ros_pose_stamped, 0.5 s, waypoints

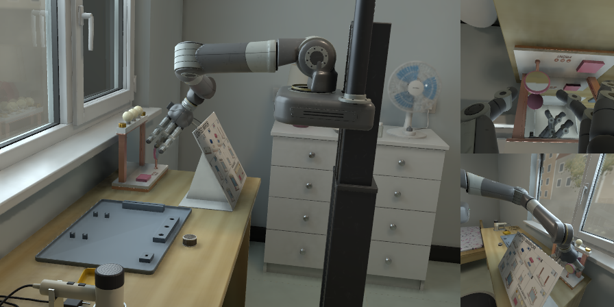R 631 -367 144, 57 2 -82, -2 100 1, 75, tips 0 -51 175, 30 120 161, 0 48 178, -30 120 161. Base. Camera 86 1724 653, 12 -96 -25, -99 -14 5
pose: {position: {x: 0.6315, y: -0.3672, z: 0.1443}, orientation: {x: -0.008, y: 0.954, z: 0.008, w: 0.301}}
gripper: {position: 0.0754}
thumb: {thumb_x: 0.0000, thumb_y: -0.0505, thumb_z: 0.1755}
index: {index_x: 0.0303, index_y: 0.1197, index_z: 0.1615}
middle: {middle_x: 0.0000, middle_y: 0.0481, middle_z: 0.1778}
ring: {ring_x: -0.0303, ring_y: 0.1202, ring_z: 0.1609}
base: {forward: 0.0000, left: 0.0000, turn_left: 0.000}

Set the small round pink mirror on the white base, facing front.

pose: {position: {x: 0.6282, y: -0.3669, z: 0.1546}, orientation: {x: -0.008, y: 0.954, z: 0.010, w: 0.300}}
gripper: {position: 0.0765}
thumb: {thumb_x: 0.0000, thumb_y: -0.0510, thumb_z: 0.1755}
index: {index_x: 0.0303, index_y: 0.1250, index_z: 0.1563}
middle: {middle_x: 0.0000, middle_y: 0.0486, middle_z: 0.1779}
ring: {ring_x: -0.0303, ring_y: 0.1242, ring_z: 0.1576}
base: {forward: -0.0001, left: 0.0000, turn_left: 0.000}
